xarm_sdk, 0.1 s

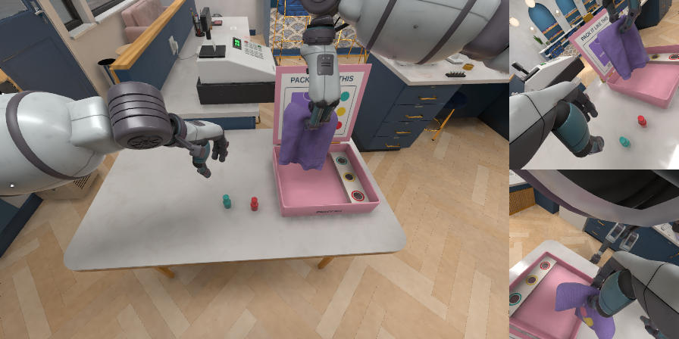R 628 -202 313, 26 -2 -97, -96 5 -26, 4, tips 23 48 151, 29 72 154, 6 72 153. L 570 77 216, 0 0 -100, -88 48 -1, 44, tips 21 -26 153, 30 -90 155, 5 -90 155. Base. Head -5 50. Camera 199 -7 623, 64 -6 -77, -9 -100 0
right.set_servo_cartesian([628.1, -201.5, 312.5, -164.9, -0.4, -92.8])
right.set_gripper_position(27)
right.move_thumb(23.1, 47.7, 151.4)
right.move_index(29.4, 71.6, 153.7)
right.move_middle(5.7, 72.2, 153.0)
left.set_servo_cartesian([570.2, 77.0, 215.6, -179.7, -0.1, -118.6])
left.set_gripper_position(316)
left.move_thumb(20.8, -25.6, 152.8)
left.move_index(30.1, -90.2, 154.5)
left.move_middle(5.4, -90.3, 154.7)
base.move(0.0, 0.0, 0.0)
head.move(-5.0, 50.1)

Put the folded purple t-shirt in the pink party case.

right.set_servo_cartesian([628.2, -201.1, 312.7, -164.9, -0.4, -92.8])
right.set_gripper_position(0)
right.move_thumb(22.6, 53.3, 149.2)
right.move_index(29.3, 65.8, 151.7)
right.move_middle(6.1, 71.3, 152.6)
left.set_servo_cartesian([570.3, 77.4, 215.5, -179.6, -0.1, -118.7])
left.set_gripper_position(318)
left.move_thumb(20.9, -25.3, 152.9)
left.move_index(30.1, -89.8, 154.5)
left.move_middle(5.5, -89.9, 154.6)
base.move(5.4, -22.0, 0.3)
head.move(-4.9, 50.1)
